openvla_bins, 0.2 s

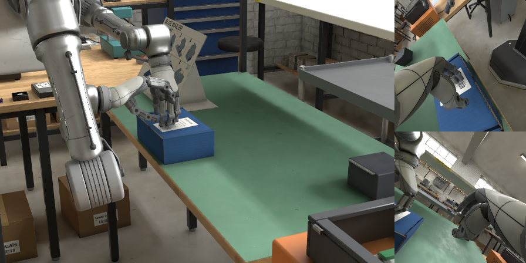R -94 -62 1599, 70 51 51, 60 -80 -2, 45, tips 14 20 134, 25 82 135, 7 82 135, -11 82 131. L -110 -44 1846, -9 83 55, -41 -53 74, 48, tips 13 -18 134, 25 -82 135, 7 -83 135, -12 -85 132. Base. Camera 1477, -2 -94 -35

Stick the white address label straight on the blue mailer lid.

128 128 127 128 129 130 124 128 127 128 128 129 128 128 129 128 128 129 128 128 122 126 128 128 128 123 128 128 128 128 128 128 128 128 128 128 128 128 128 128 128
